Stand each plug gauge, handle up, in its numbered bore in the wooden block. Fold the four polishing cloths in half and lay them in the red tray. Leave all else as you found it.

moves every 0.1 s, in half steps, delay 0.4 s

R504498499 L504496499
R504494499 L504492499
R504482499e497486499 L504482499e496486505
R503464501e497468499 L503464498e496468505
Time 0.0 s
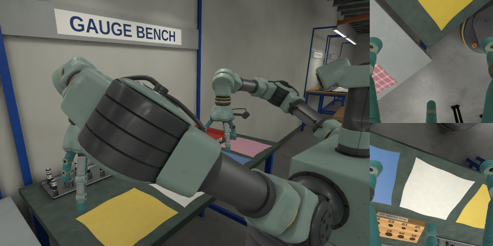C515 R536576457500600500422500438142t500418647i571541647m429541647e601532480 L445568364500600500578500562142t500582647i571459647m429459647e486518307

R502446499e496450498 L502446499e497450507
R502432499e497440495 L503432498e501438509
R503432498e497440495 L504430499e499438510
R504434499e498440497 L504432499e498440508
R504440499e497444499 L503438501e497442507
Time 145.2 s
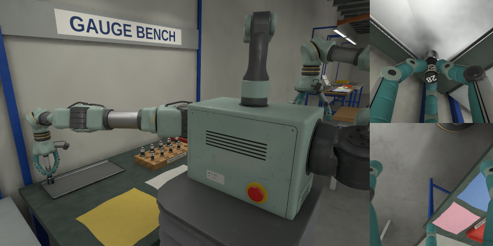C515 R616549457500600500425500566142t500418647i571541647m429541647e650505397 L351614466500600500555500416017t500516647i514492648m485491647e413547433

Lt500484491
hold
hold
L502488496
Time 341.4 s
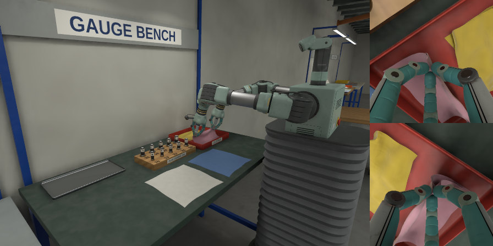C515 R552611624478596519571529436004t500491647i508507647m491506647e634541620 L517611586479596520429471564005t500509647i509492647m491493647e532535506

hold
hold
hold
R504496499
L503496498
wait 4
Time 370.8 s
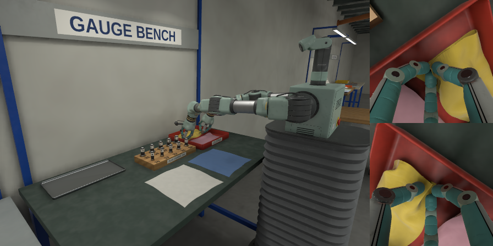C515 R534624642470591527568541439009t500482647i508505646m491504647e619555606 L499624601472593526431462562004t500509647i509494647m492494647e543552522

hold
hold
hold
hold
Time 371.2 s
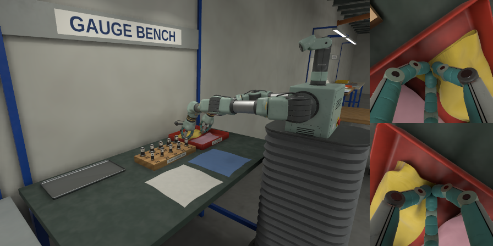C515 R534624642470591527568541439003t500491647i508505646m491505647e619555606 L499624601472593526431462562004t500509647i509494647m492494647e543552522

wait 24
Rt500495500
Rt500492499
Rt500491499
Rt500488500
Rt500485502
Rt500484502
Rt500483501
Rt500484500
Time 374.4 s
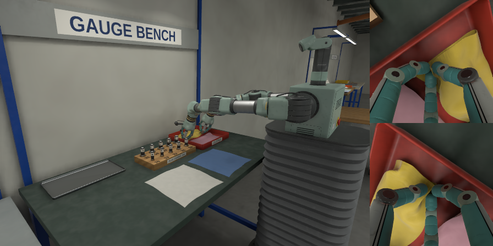C515 R534624642470591527568541439008t500483646i508505646m492505647e619555606 L499624601472593526431462562004t500509647i509494647m492494647e543552522

Rt500484499
Rt500485499
hold
hold
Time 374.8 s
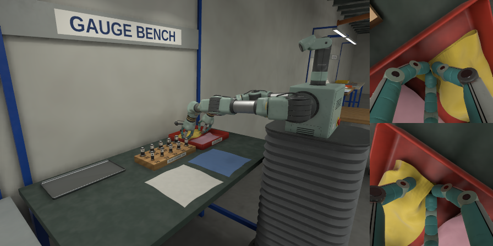C515 R534624642470591527568541439021t500463648i508505646m492505647e619555606 L499624601472593526431462562004t500509647i509494647m492494647e543552522

hold
hold
hold
R503496498
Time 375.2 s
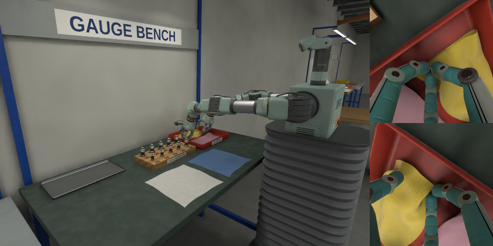C515 R534624642470591527568541439032t500446647i508505646m492505647e619555606 L499624601472593526431462562004t500509647i509494647m492494647e543552522

R502496499501500502500
R498498501502500503500
R497498502505500504500
R497496502505500504500
R497496502505500504500
R497496502503500505500
R497496502503500505500
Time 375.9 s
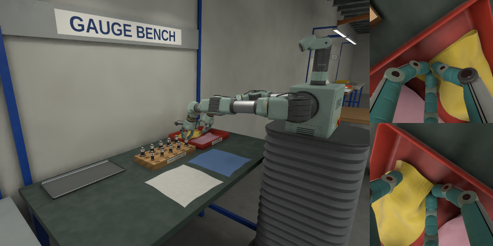C515 R534624642469591528568541439033t500446647i508505646m492505647e619556606 L499624601472593526431462562004t500509647i509494647m492494647e543552522

R497496502503500505500
R498496501
R498496501505500504500
R498496501
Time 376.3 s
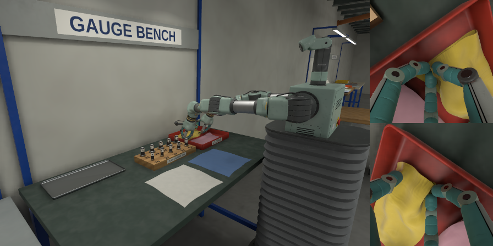C515 R532624643467590530567544440032t500446647i508505646m492504647e618556605 L499624601472593526431462562004t500509647i509494647m492494647e543552522

R498496504505500504500
R498496504503500505500
R497498502503500505500
R498498501503500505500
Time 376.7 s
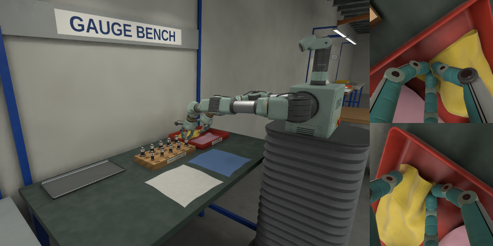C515 R531624644466589531566546441032t500446647i508505646m492504647e618557604 L499624601472593526431462562004t500509647i509494647m492494647e543552522

R498496501
R500496500502500503500
R502496499
hold
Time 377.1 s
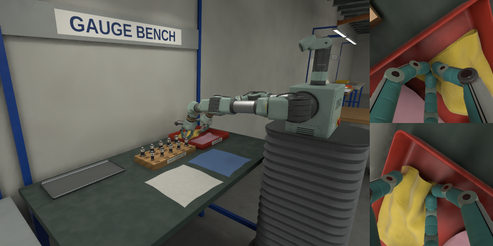C515 R529624645464587533565549442032t500446647i508505646m492504647e617558604 L499624601472593526431462562004t500509647i509494647m492494647e543552522

hold
hold
hold
hold
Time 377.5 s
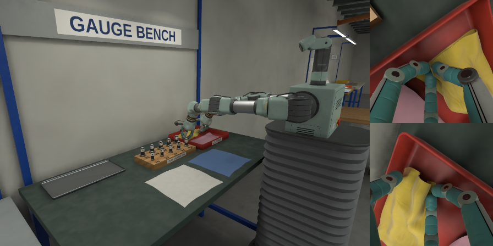C515 R528624646462586534564551443032t500446647i508505646m492504646e616558603 L499624601472593526431462562004t500509647i509494647m492494647e543552522

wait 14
Rt500516500
Rt500513502
Rt500508504
Rt500508503
Rt500511502
Rt500515500
Rt500515499
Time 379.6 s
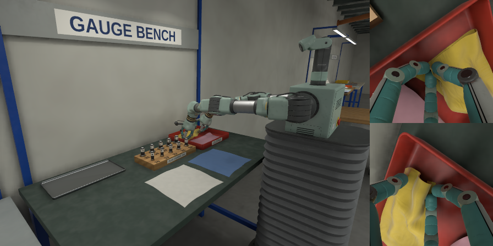C515 R528624646462586534564551443025t500457647i508505646m492504646e616558603 L499624601472593526431462562004t500509647i509494647m492494647e543552522

Rt500516497
Rt500516496
Rt500516496
hold
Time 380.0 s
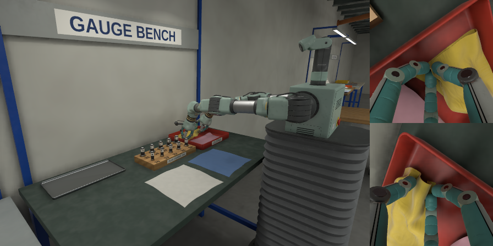C515 R528624646462586534564551443017t500468651i508505646m492504646e616558603 L499624601472593526431462562004t500509647i509494647m492494647e543552522

hold
Ri500499500
hold
hold
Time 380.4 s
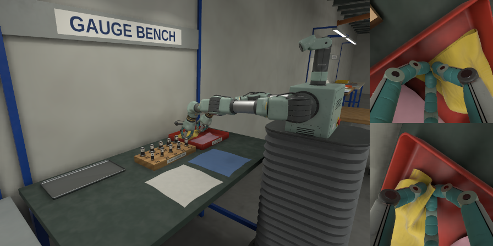C515 R528624646462586534564551443006t500486648i508505646m492505647e616558603 L499624601472593526431462562004t500509647i509494647m492494647e543552522

Ri500497500
Ri500496500
Ri501494500
hold
Ri500498500
Ri500500499
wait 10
R507494496 L504492495
R507488493 L505486497
R509480492 L505478497501500502500
R511472491 L505472497502500503500
R511466491 L505468497
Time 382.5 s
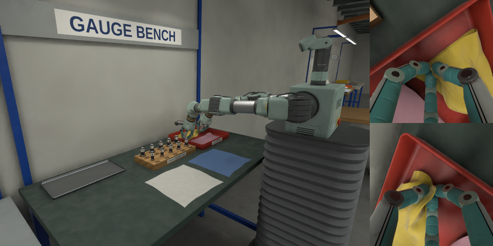C515 R528624646462586534564551443006t500488648i509507647m492506647e616558603 L499624601472593526431462562004t500509647i509494647m492494647e543552522

R512462490 L505464497502500503500
R511454488499500498500 L503458498502500503500
R513450484498500497500 L502450499503500505500
R513444484497500495500 L501444502506500506500
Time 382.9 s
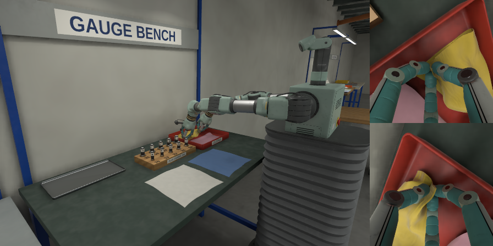C515 R528622646462586534564551443006t500489648i509507647m492507647e618557604 L499622601472592526431462562004t500509647i509494647m492494647e542551522

R515442483497500495500 L501442502506500506500
R513444484 L501446502506500506500
R512450485498500497500 L500450500
R509460489 L502462499502500503500
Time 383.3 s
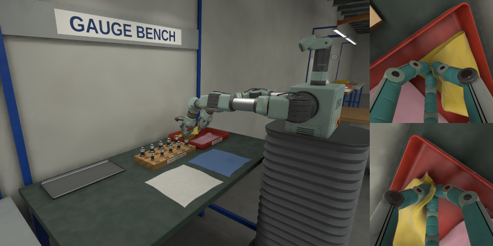C515 R529616644462586534564551442006t500489648i509507647m492507647e620552607 L499616602470591527432459561004t500509647i509494647m492494647e541546520

R509472492496500498500 L502472499
L503484498501500502500
hold
R504496495500500500500
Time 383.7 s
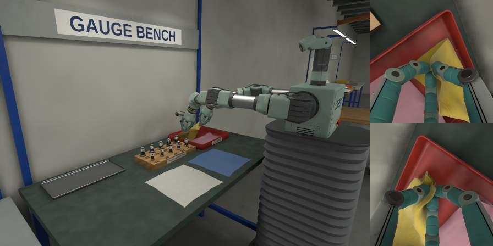C515 R531607642464587533565549442006t500489648i509507647m492507647e621545609 L498607602467590530433455560004t500509647i509494647m492494647e539541518

hold
hold
hold
hold
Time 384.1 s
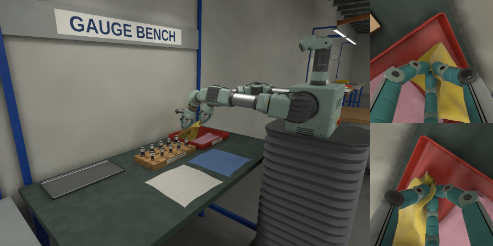C515 R532604642465588531566547441006t500489648i509507647m492507647e622543610 L498604603467589531434455560004t500509647i509494647m492494647e539539517

hold
R503498498
hold
hold
R503496498
R503496498
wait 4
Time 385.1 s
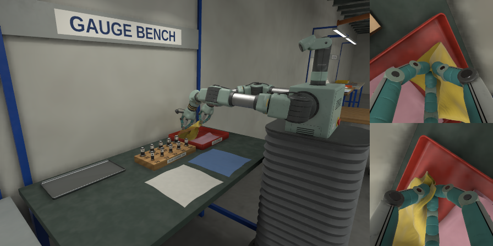C515 R531604641465588532566547441006t500489648i509507647m492507647e622543610 L498604603466589531434454559004t500509647i509494647m492494647e539539517

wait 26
R503492498 L503492498
R505486497 L503486498
R505474497 L503474498
R505462497 L505464497
R505448497 L505448497501500502500
R507434496 L505436497
R507422496 L505422497
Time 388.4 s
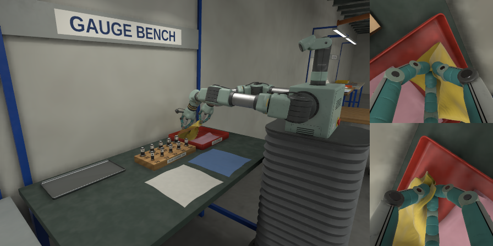C515 R531604641465588532566547441006t500489648i509507647m492507647e622543609 L498603603466589531434454559004t500509647i509494647m492494647e539539517

R508412495 L505414497501500502500
R510408493 L507408496
R512406492 L508408495
R514408493 L513408494
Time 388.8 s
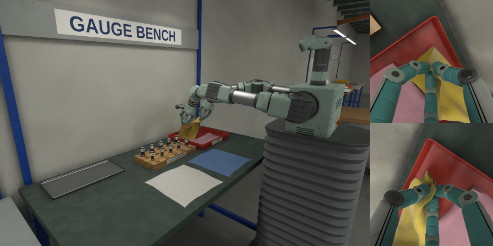C515 R532596641465588532566547441006t500489648i509507647m492507647e622539610 L498595603466589531434454559004t500509647i509494647m492494647e539535517

R516408492 L514408493
R519408492 L518408491
R522408490 L521410488
R525410491 L523410487
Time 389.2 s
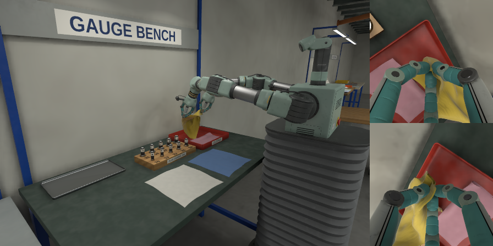C515 R533582641465588532566547441006t500489648i509507647m492507647e623530610 L499581603465588532434453559004t500509647i509494647m492494647e540527516

R528412489 L527412487
R536420486499500498500 L534420482
R547430481498500497500 L546430479499500498500
R557446477497500495500 L555448474495500496500
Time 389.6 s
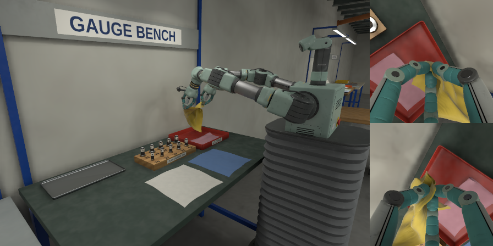C515 R535569640465588532566547441006t500489648i509507647m492507647e625522609 L501569602465588532434453559004t500509647i509494647m492494647e542518515

R564462474493500493500 L562464471493500493500
R568480472492500491500 L567480470491500489500
R571490473491500489500 L570492471491500489500
R572496472491500489500 L571496470491500489500
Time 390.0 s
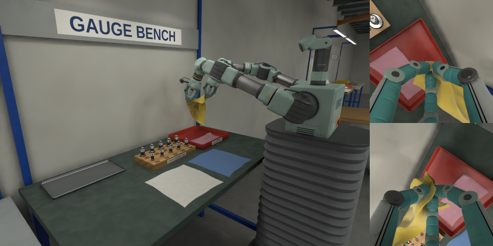C515 R541555638466589531566546441006t500489648i509507647m492507647e630513609 L506555599465588531434453559004t500509647i509494647m492494647e543510512

R572496472492500491500 L571498470492500491500
R573498469492500491500 L570496468492500491500
R573496469492500491500 L572498467492500491500
R571500470491500489500 L572498467491500489500
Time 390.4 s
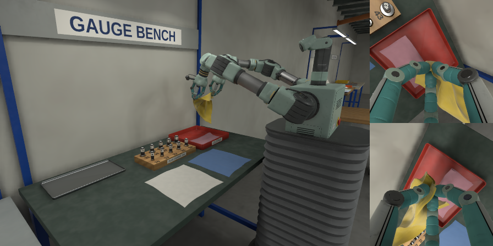C515 R551552634470591527568541439006t500489648i509507647m491507647e638508613 L517552595470591527432459561004t500509647i509494647m492494647e544504509

R570500471491500489500 L570500468491500489500
R566502473491500489500 L565502472492500491500
R562504474492500491500 L560506475492500491500
R557506477493500493500 L555508478495500492500
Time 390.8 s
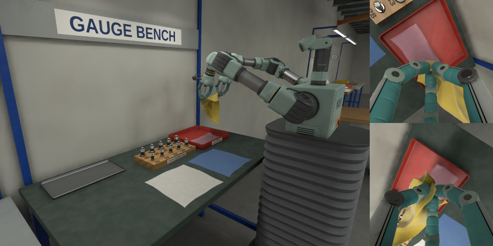C515 R563552629474594523570535438006t500489648i509507647m491507647e647505617 L528552590474594523430465563004t500509647i509494647m492494647e544501506

R552508478493500493500 L552508478495500492500
R549510480493500493500 L550510477493500493500
R548512478495500492500 L548512478493500493500
R548514478495500492500 L546514479493500493500
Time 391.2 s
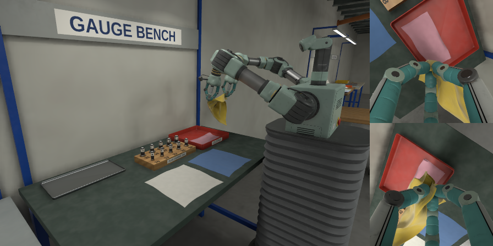C515 R572552625479596519571529436006t500489648i509507647m491507647e655504620 L537553586478596519429471564004t500509647i509494647m492494647e545499504

R549514480495500492500 L547514481495500492500
R547514481493500493500 L546514479495500492500
R546514479493500493500 L546514479493500493500
R543514481493500493500 L543514479493500493500
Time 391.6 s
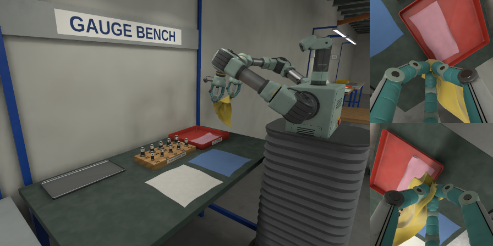C515 R581555622483597516573523435006t500489648i509507647m491507647e660504622 L546555583483597515428477565004t500509647i509494647m492494647e545498504

R538512482 L538512482
R530508487497500495500 L529510486497500495500
R521504488498500497500 L519506490
hold
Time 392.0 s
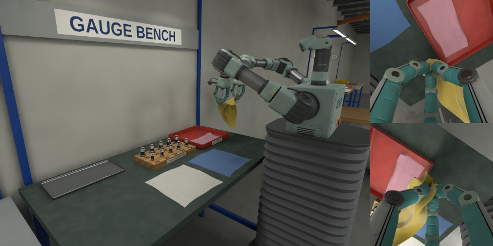C515 R589557619487598512573518434006t500489648i509507647m491508647e665505624 L554557580487598512427482566004t500509647i509494647m492494647e545498504

hold
L502498496
R501498497
hold
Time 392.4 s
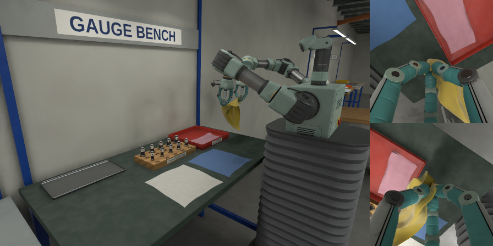C515 R593559617489599510574515434006t500489648i509507647m491508647e668506625 L559559578489599510426485566004t500509647i509494647m492494647e545499505

hold
hold
hold
R498498497 L498498497
